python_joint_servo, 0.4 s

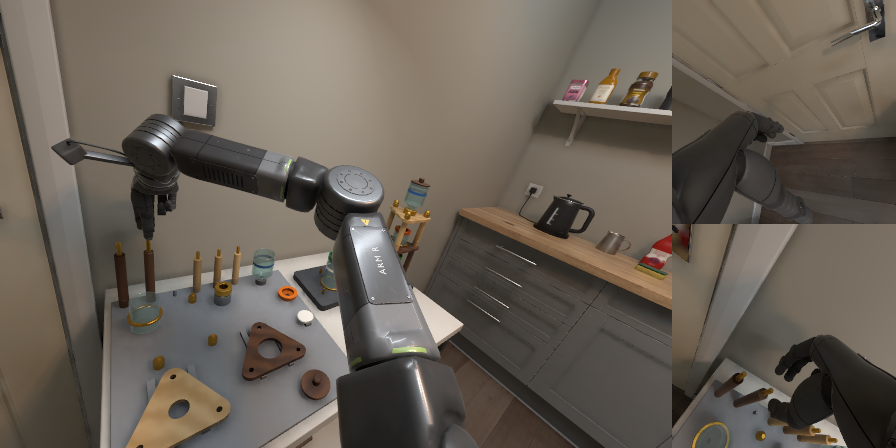R joints -38 130 57 79 82 -70 57, 653 -407 200, 0 0 -100, 87 -50 0, 30, tips 15 24 124, 24 70 125, 6 69 125, -10 41 66, -21 39 60. L joints 124 16 -53 77 64 -115 50, 568 79 383, 0 0 -100, -100 0 0, 96, tips 15 12 123, 21 -106 124, 4 -106 125, -13 -107 122, -28 -104 102. Torso joints 129. Base. Head -68 17. Camera 164 -88 496, 27 -89 -37, -90 -37 23
right.servo_j([-0.668, 2.266, 1.001, 1.375, 1.435, -1.225, 0.999])
right.gripper.move(0.030)
right.move_thumb(0.015, 0.024, 0.124)
right.move_index(0.024, 0.070, 0.125)
right.move_middle(0.006, 0.069, 0.125)
right.move_ring(-0.010, 0.041, 0.066)
right.move_little(-0.021, 0.039, 0.060)
left.servo_j([2.158, 0.277, -0.932, 1.352, 1.117, -2.008, 0.873])
left.gripper.move(0.096)
left.move_thumb(0.015, 0.012, 0.123)
left.move_index(0.021, -0.106, 0.124)
left.move_middle(0.004, -0.106, 0.125)
left.move_ring(-0.013, -0.107, 0.122)
left.move_little(-0.028, -0.104, 0.102)
torso.move(0.129)
base.move(0.000, 0.000, 0.000)
head.move(-1.189, 0.297)

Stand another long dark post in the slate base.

right.servo_j([-0.680, 2.257, 0.990, 1.393, 1.420, -1.205, 1.018])
right.move_index(0.024, 0.070, 0.126)
left.servo_j([2.158, 0.277, -0.932, 1.351, 1.117, -2.007, 0.872])
head.move(-1.186, 0.298)
